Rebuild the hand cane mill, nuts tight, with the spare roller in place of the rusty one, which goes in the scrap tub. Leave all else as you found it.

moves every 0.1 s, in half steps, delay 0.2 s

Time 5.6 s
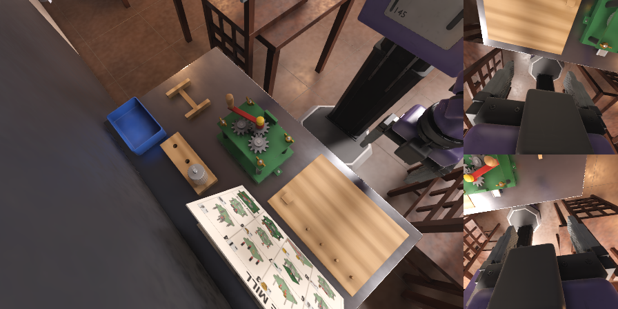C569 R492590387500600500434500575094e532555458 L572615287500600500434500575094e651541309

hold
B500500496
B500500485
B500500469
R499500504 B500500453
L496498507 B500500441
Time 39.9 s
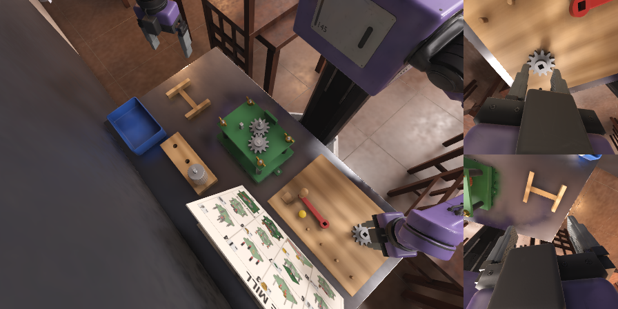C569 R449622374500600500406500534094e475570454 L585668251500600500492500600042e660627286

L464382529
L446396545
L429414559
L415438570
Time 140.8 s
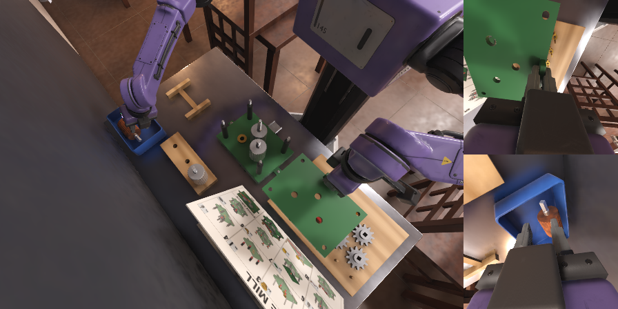C569 R409663337459591504418464455036e469597409 L551635280500600500576500565010e634578268

R533414479485544490500
R541434471485544490500
R548454466485544490500
R550472465485544490500
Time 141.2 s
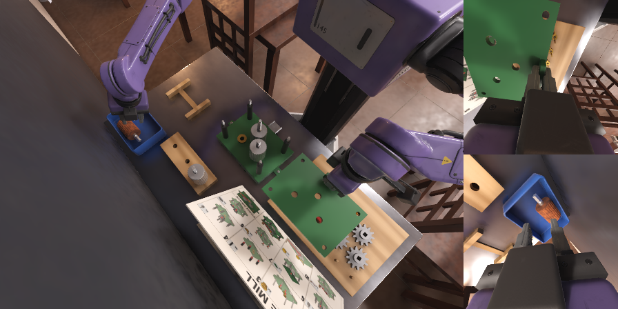C569 R413648334465594505408466482036e471591406 L551635280500600500576500565010e634578268

R550484465485544490500
R553492462485544490500
R561498457485544490500e516496470
R568500450485544490500e517502469
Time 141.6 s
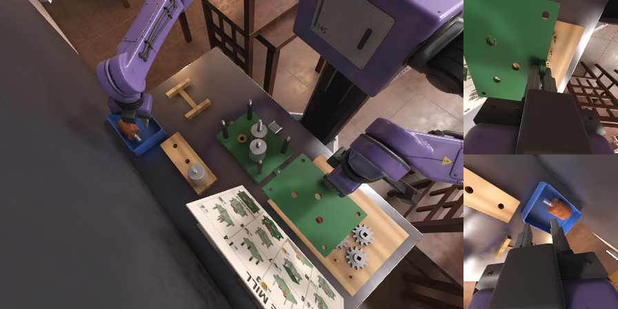C569 R422644327472596504405471509036e473588401 L551635280500600500576500565010e634578268

R577502444483542491500
R580502441483542491500
R581502440483544491500
R580502438485544490500
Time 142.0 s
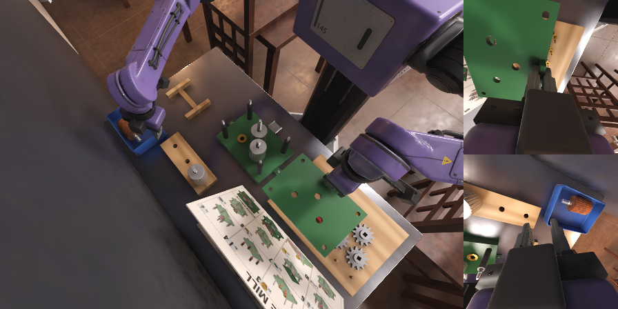C569 R434645318477597501409479536036e476587396 L551635279500600500576500565010e634578268

R580500438485544490500e529500461
R580500438485544490500e529502463
R578500440485542490500e529502466
R577502441483540491500e527500465
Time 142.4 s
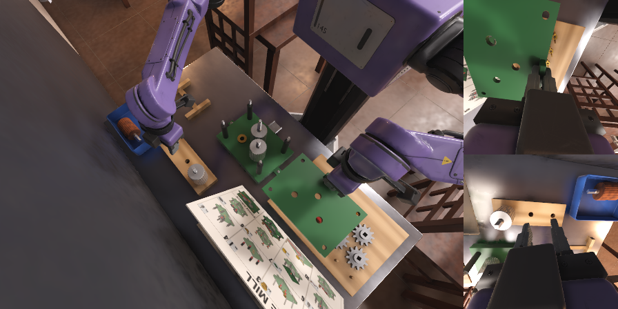C569 R448645307483598498422488561036e481587389 L551635279500600500576500565010e634578268

R570502448485536493500
R555500459487530493500
R537498472492520494500
hold
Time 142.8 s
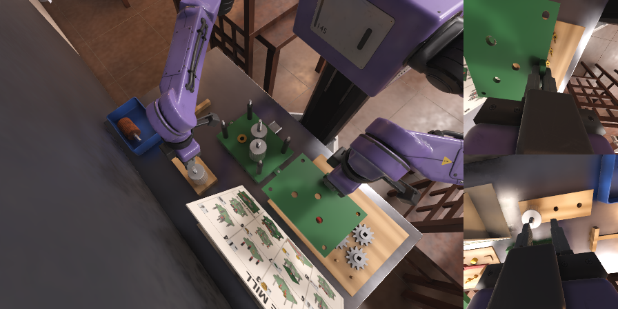C569 R460645297486599493437497577036e486587384 L551635279500600500576500565010e634578268

R507498496499504499500
hold
hold
hold
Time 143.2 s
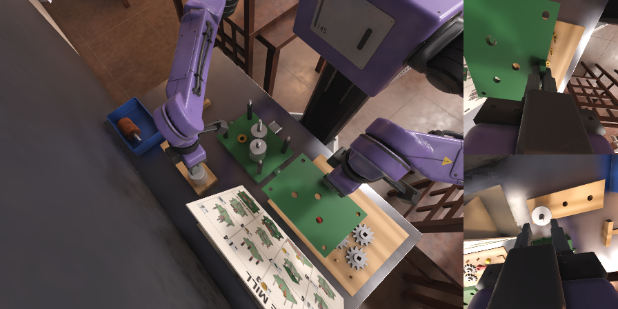C569 R462645295487599492441499580036e487587382 L551635279500600500576500565010e634578268

hold
hold
R499502501
hold
R499502501
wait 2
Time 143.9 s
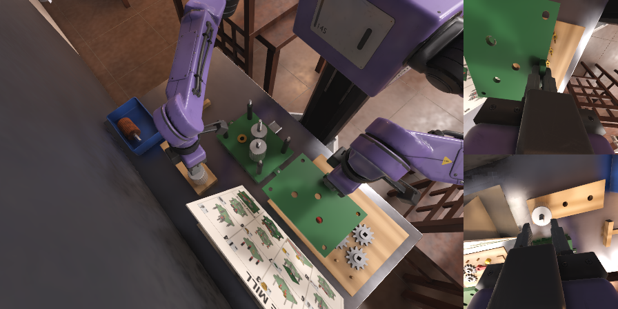C569 R462646295487599492440499580036e487587382 L551635279500600500576500565010e634578268

R501512504499498499500
R503524506499496499500
R501538507500494497500
R501544504500494497500
R501544504
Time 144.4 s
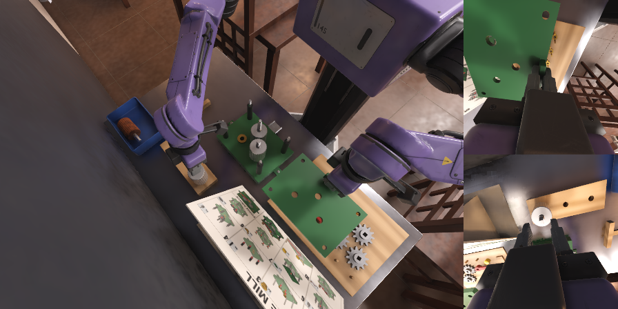C569 R462648296488599491439500580036e486588383 L551635279500600500576500565010e634578268

R501536501
R501524501
hold
hold
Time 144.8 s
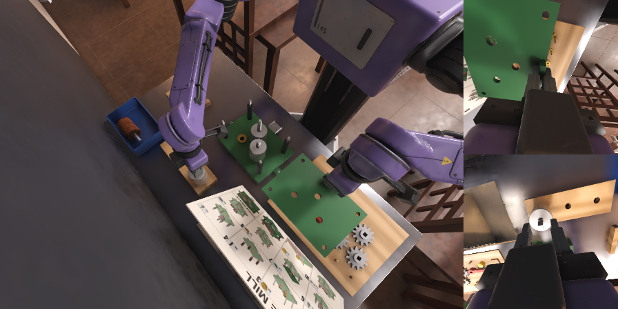C569 R462655296489599491438500578036e486591382 L551635279500600500576500565010e634578268

hold
R500498503500500500464
hold
hold
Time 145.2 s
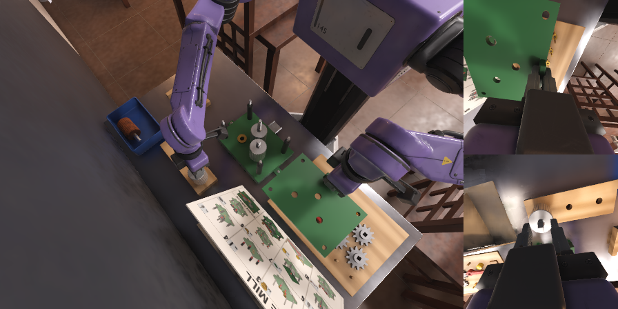C569 R462656296489599491438500578035e486591382 L551635279500600500576500565010e634578268

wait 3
R501496501
R501484501e499498501
R501466501e499490507
R503446503e499478507
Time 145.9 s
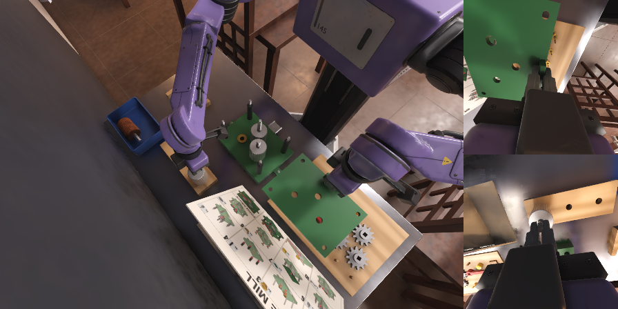C569 R462656296489599491437500578009e486591382 L551635279500600500576500565010e634578268

R507426507e496466513
R521404521e486452525
R534392534499498501500e480438542
R543384544
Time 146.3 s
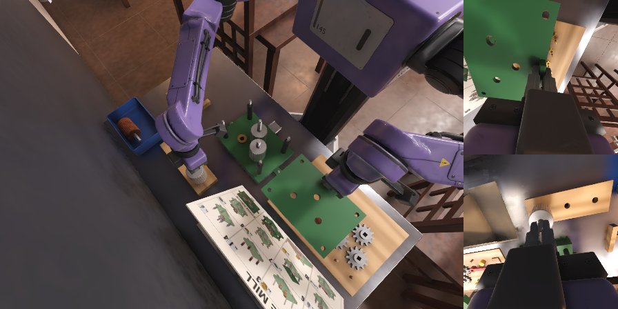C569 R463649296490599492438500578009e485587384 L550635279500600500576500565010e634578268

R552384550
R562390560
R572400567499498501500e487430569
R581422580
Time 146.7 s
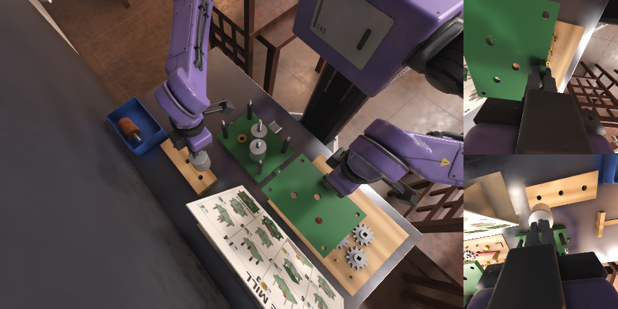C569 R470631303490599492437500578009e482575393 L550635279500600500576500565010e634578268

R588444587
R593466591499498501500e488454579
R593484591
R579504577
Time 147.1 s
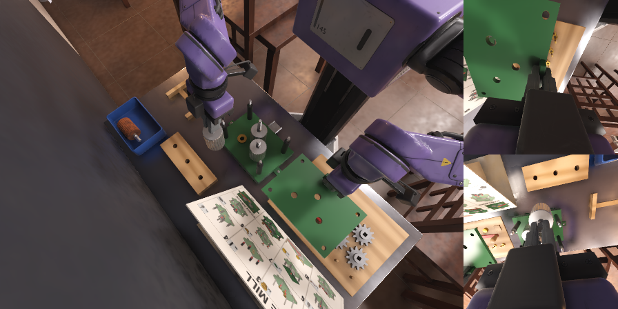C569 R483620316489599491436500577009e480565406 L550635279500600500576500565010e634578268

R559526557
R535548533e486512517
R517562517
R504560507
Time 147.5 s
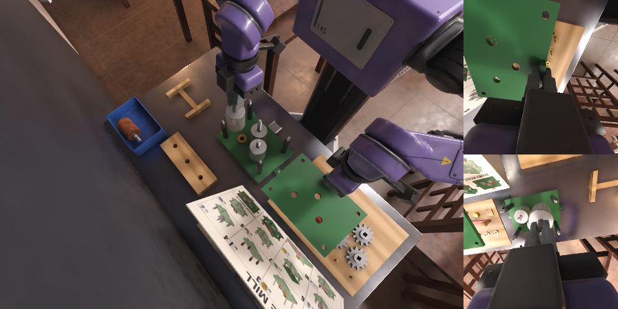C569 R495623328489599490436500577009e478563414 L551635280500600500576500565010e634578268

R503548506
R504524504
hold
hold
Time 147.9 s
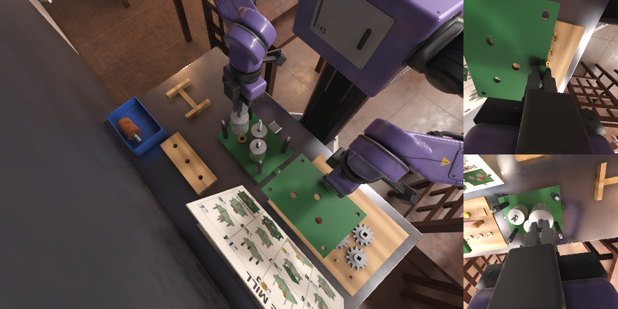C569 R496634329489599491436500577009e476567413 L550635279500600500576500565010e634578268

hold
hold
hold
R503496503497500500500
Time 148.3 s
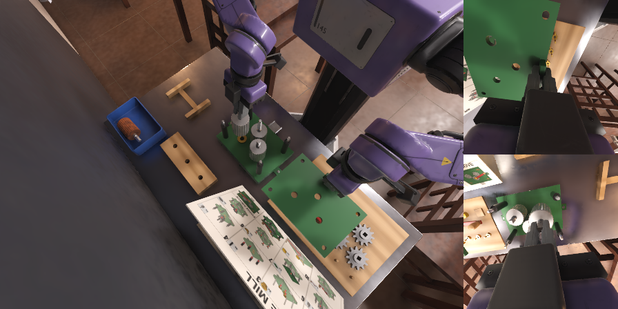C569 R496635329489599491436500577009e476567413 L550635279500600500576500565010e634578268

R503500503
R503504503499500499500
R504506504
R503506503
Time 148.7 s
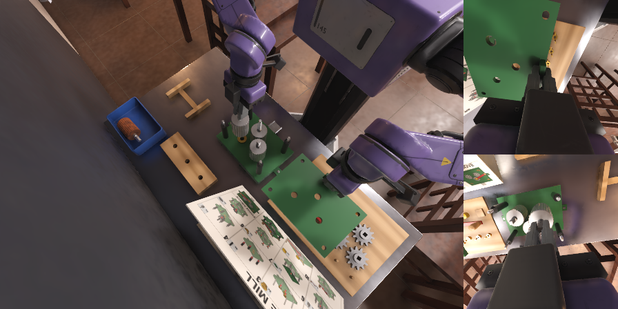C569 R496636329490599490436501577009e476567413 L551635279500600500576500565010e634578268

R503506503
R503504503
R504504504e496512499
R504504504e496512499
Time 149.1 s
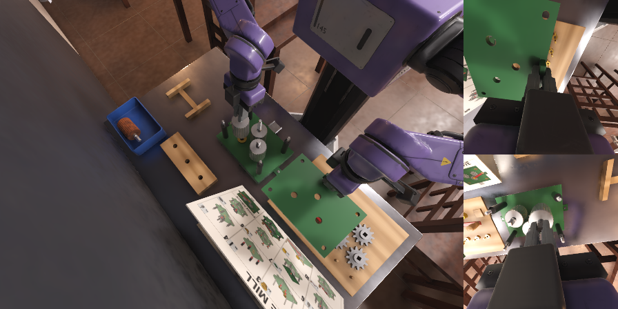C569 R496639328490599490436501577009e476568412 L550635279500600500576500565010e634578268

R501504504e496510499
R501504504e499504499
R503504503e499502499
R503504503e500502497
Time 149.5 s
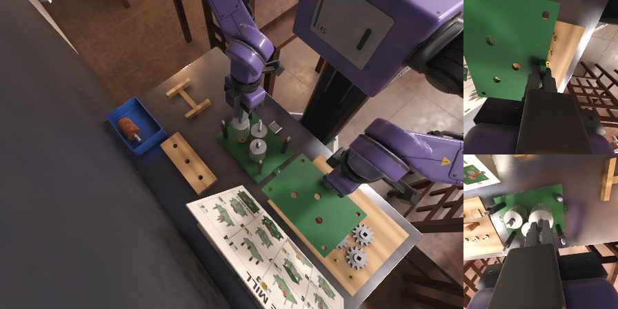C569 R496641329490599490436501577009e475570412 L550635279500600500576500565010e634578268

R503504503e500502497
R503506503e499504499
R503506503e499504499
R501506504e499504499
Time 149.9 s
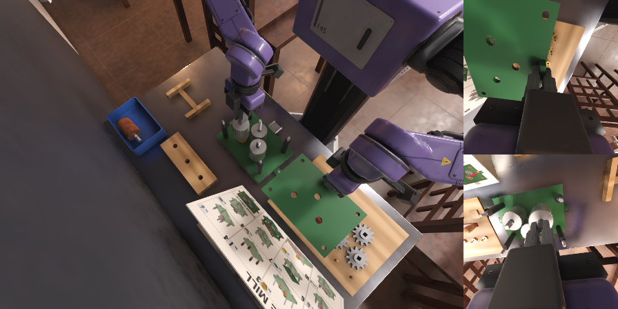C569 R497643329490599490436501577009e474571412 L550635279500600500576500565010e634578268

R501504504e500504497
R501504504e500504497
R503504503e500502497
R503504503e500502497
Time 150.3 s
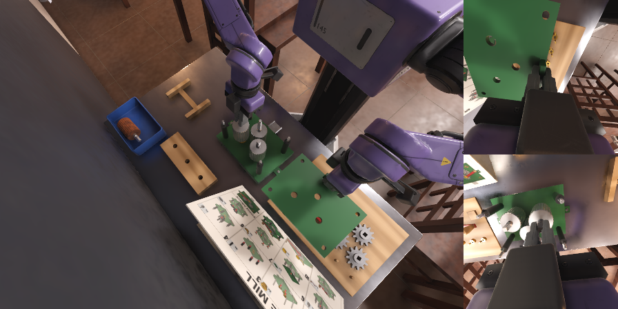C569 R496646329490599491436501577009e474573411 L550635279500600500576500565010e634578268

R503504503e500502497
R503504503e500502497
R503504503e500502497
R503504503e500504497
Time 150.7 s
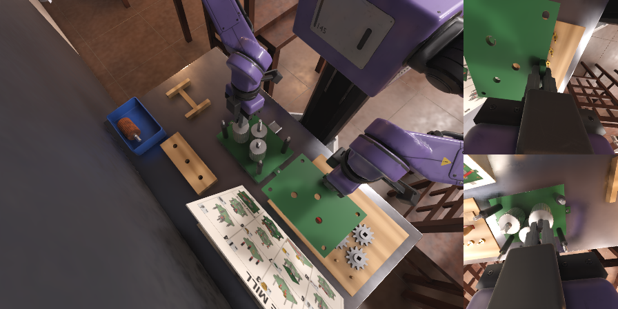C569 R497648329490599490436501577009e474574411 L550635279500600500576500565010e634578268

R501504504e499504501
R501506504e499504501
R501510504e499506499
R501492501
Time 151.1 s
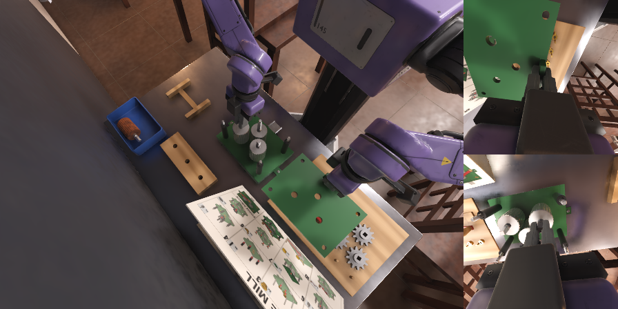C569 R497649329490599490436501577009e473574411 L551635280500600500576500565010e634578268

hold
L500496500
hold
hold
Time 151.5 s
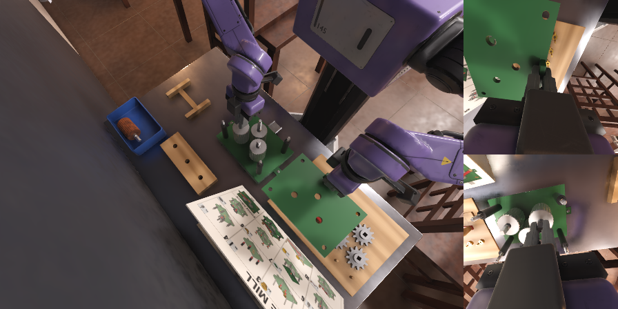C569 R497649328490599491436501577009e474574410 L550635279500600500576500565010e634578268

L501492504
R501492504
R499494501
R499496501
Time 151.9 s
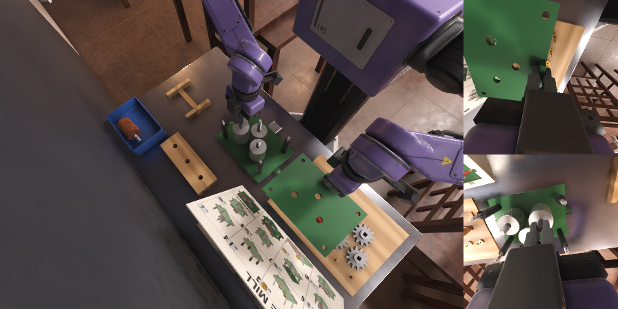C569 R497649329490599490436501577009e474574410 L551635280500600500576500565010e634578268

R500496500
R503498500
R506498500
hold
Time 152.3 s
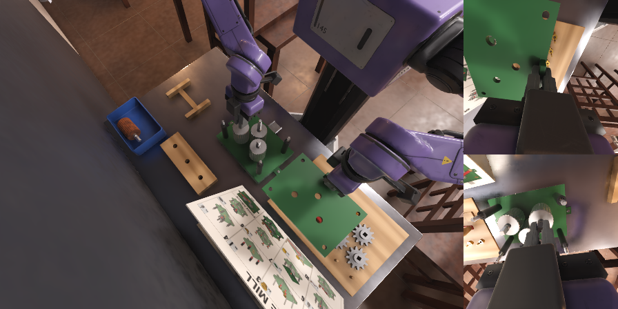C569 R497649328490599491436501577009e474574410 L551635280500600500576500565010e634578268

R506498503
R506496506
R504496507
hold
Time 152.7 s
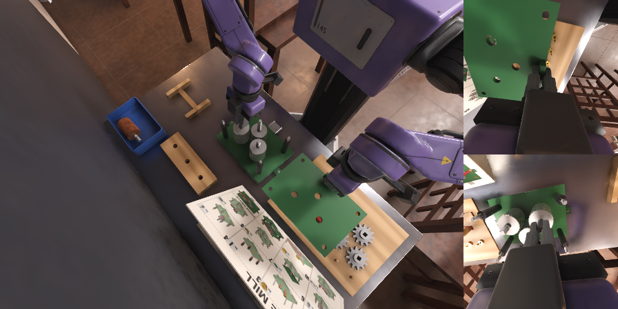C569 R497649329489599490436500577009e474574410 L551635280500600500576500565010e634578268

R501496507
R499496507
R497496506
hold
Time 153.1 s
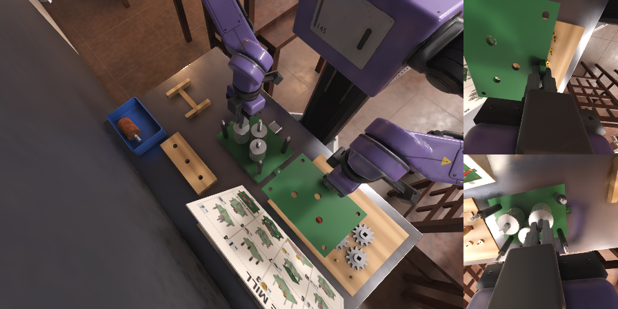C569 R497649329490599489436501577009e474574411 L551635279500600500576500565010e634578268

R497496503
R497496500
R499496499
R501496499
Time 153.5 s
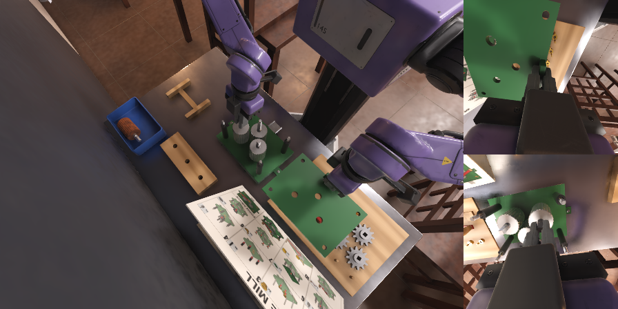C569 R496649329491599490436502577009e473574411 L551635280500600500576500565010e634578268

hold
R503496503
hold
hold
